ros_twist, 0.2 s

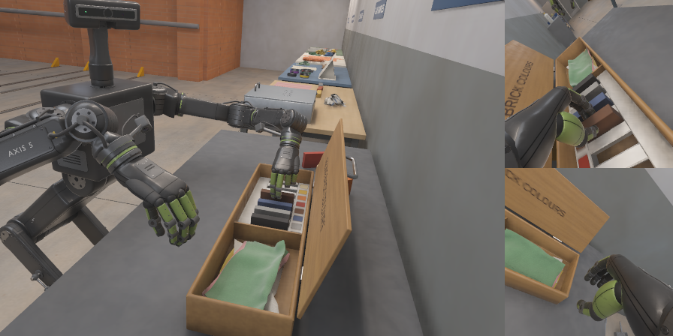R 484 -386 1009, 16 0 -99, 99 0 16, 37, tips 15 21 124, 21 73 126, 4 73 125, -13 73 122, -28 75 110. L 558 78 887, 2 -6 -100, -10 99 -6, 14, tips 15 -33 124, 23 -62 125, 6 -62 125, -10 -43 56, -22 -42 51. Base. Camera 759 -832 1357, -27 88 -39, 94 33 7

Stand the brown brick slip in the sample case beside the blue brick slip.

right_twist: {linear: {x: 0.000, y: 0.000, z: 0.000}, angular: {x: 0.00, y: 0.00, z: 0.00}}
right_gripper: {position: 0.037}
right_thumb: {thumb_x: 0.000, thumb_y: 0.000, thumb_z: 0.000}
right_index: {index_x: 0.000, index_y: 0.000, index_z: 0.000}
right_middle: {middle_x: 0.000, middle_y: 0.000, middle_z: 0.000}
right_ring: {ring_x: 0.000, ring_y: 0.000, ring_z: 0.000}
right_little: {little_x: 0.000, little_y: 0.000, little_z: 0.000}
left_twist: {linear: {x: -0.002, y: 0.003, z: -0.021}, angular: {x: 0.00, y: 0.00, z: 0.00}}
left_gripper: {position: 0.000}
left_thumb: {thumb_x: 0.000, thumb_y: 0.000, thumb_z: 0.000}
left_index: {index_x: 0.000, index_y: 0.000, index_z: 0.000}
left_middle: {middle_x: 0.000, middle_y: 0.000, middle_z: 0.000}
left_ring: {ring_x: 0.000, ring_y: 0.000, ring_z: 0.000}
left_little: {little_x: 0.000, little_y: 0.000, little_z: 0.000}
cmd_vel: {linear: {x: 0.000, y: 0.000}, angular: {z: 0.00}}
